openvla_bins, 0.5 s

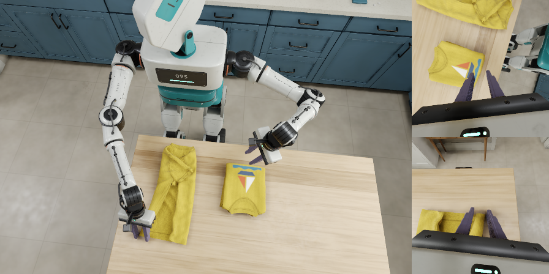R -260 404 1063, -2 78 63, -97 -17 18, 38. L 182 81 1060, -26 36 90, -31 -91 28, 35. Base. Camera 1155, 0 -40 -92

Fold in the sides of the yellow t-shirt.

129 128 128 130 130 127 32 128 128 128 128 128 128 71 128 128 128
